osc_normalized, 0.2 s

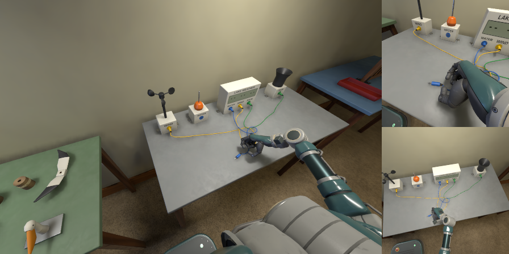R 360 -442 38, -3 52 -85, 100 5 0, 11, tips 18 29 106, 18 66 108, 6 44 74, -10 40 66, -22 39 60. Base. Head -24 48. Camera 123 -38 647, 61 -27 -74, -41 -91 0

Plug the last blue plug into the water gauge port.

[-0.021, 0.012, -0.007, 0.005, 0.003, 0.044, 0.77, 0.000, 0.000, 0.000, 0.000, 0.000, 0.000, 0.000, 0.000, 0.000, 0.000, 0.000, 0.000, 0.000, 0.000, 0.000, 0.000, 0.000, 0.000, 0.000, 0.000]
